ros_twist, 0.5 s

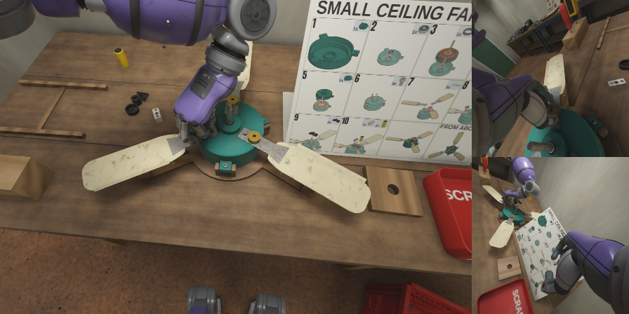R 364 -416 323, 0 -1 -100, 74 67 0, 16, tips 17 25 106, 17 69 108, 6 44 74, -10 40 66. L 419 101 94, 0 0 -100, 79 -62 0, 18, tips 14 -31 124, 24 -63 125, 6 -63 125, -10 -43 56. Base. Head 6 61. Camera 159 6 468, 48 5 -88, 10 -100 0

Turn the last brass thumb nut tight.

right_twist: {linear: {x: 0.000, y: 0.000, z: 0.000}, angular: {x: 0.00, y: 0.00, z: 0.00}}
right_gripper: {position: 0.016}
right_thumb: {thumb_x: 0.000, thumb_y: 0.000, thumb_z: 0.000}
right_index: {index_x: 0.000, index_y: 0.000, index_z: 0.000}
right_middle: {middle_x: 0.000, middle_y: 0.000, middle_z: 0.000}
right_ring: {ring_x: 0.000, ring_y: 0.000, ring_z: 0.000}
left_twist: {linear: {x: 0.000, y: 0.001, z: 0.005}, angular: {x: 0.01, y: -0.01, z: 0.76}}
left_gripper: {position: 0.022}
left_thumb: {thumb_x: -0.003, thumb_y: 0.040, thumb_z: 0.012}
left_index: {index_x: 0.004, index_y: -0.027, index_z: 0.006}
left_middle: {middle_x: 0.001, middle_y: -0.022, middle_z: 0.006}
left_ring: {ring_x: 0.000, ring_y: 0.000, ring_z: 0.000}
cmd_vel: {linear: {x: 0.000, y: 0.000}, angular: {z: 0.000}}
head: {pan: 0.00, tilt: 0.00}
